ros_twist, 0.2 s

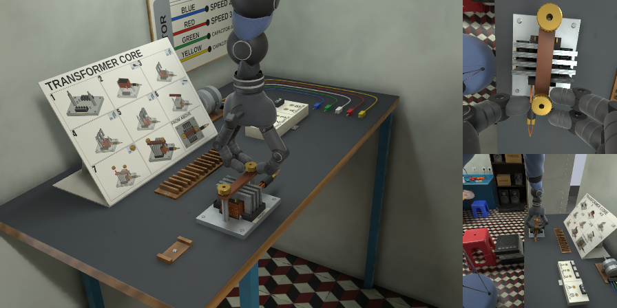R 464 -532 900, 0 1 -100, 55 -83 -1, 23, tips 0 -24 159, 15 21 160, -15 22 160. Camera 834 262 1390, -34 -82 -46, -92 40 -5

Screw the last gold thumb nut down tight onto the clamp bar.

twist: {linear: {x: 0.000, y: -0.001, z: -0.004}, angular: {x: -0.04, y: 0.02, z: -0.21}}
gripper: {position: 0.012}
thumb: {thumb_x: 0.000, thumb_y: 0.025, thumb_z: 0.000}
index: {index_x: 0.000, index_y: -0.025, index_z: 0.000}
middle: {middle_x: 0.000, middle_y: -0.021, middle_z: 0.001}
